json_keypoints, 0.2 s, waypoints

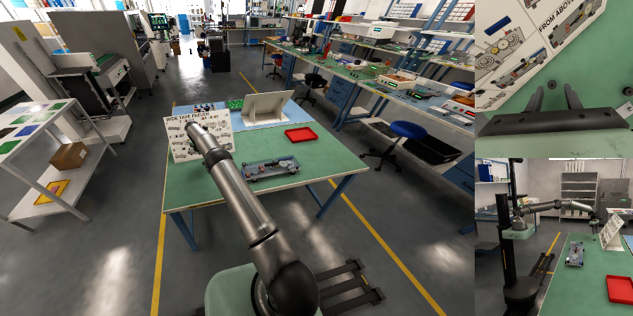R 778 181 891, 17 -12 -98, -55 -84 1, 42. Base. Camera 13 132 1567, 70 -16 -70, -22 -98 0
{"arm": {"points": [757.8, 194.8, 1008.3, 794.9, 206.7, 890.7, 761.3, 155.1, 891.0]}, "base": [0.0, 0.0, 0.000]}

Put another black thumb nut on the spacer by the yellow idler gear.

{"arm": {"points": [759.2, 198.8, 1000.7, 796.0, 213.2, 883.3, 766.1, 159.4, 883.4]}, "base": [0.1, -0.2, 0.000]}
